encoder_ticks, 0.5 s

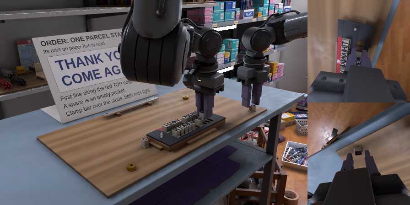R joints -37 14 6 116 -54 -71 -106, 180 -280 841, 0 -1 -100, 31 95 -1, 32. L joints 2 8 -56 97 -57 -81 22, 209 -61 862, 5 -10 -99, -100 3 -5, 15. Torso joints 595. Base. Camera -245 574 1177, 68 -65 -34, -70 -72 -3
1623,2211,2121,3363,1438,1237,841,32,2075,2139,1407,3150,1398,1126,2302,15,595,0,0,2048

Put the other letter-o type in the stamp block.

1622,2246,2086,3344,1491,1264,829,0,2100,2161,1367,3137,1434,1161,2306,0,595,0,0,2048
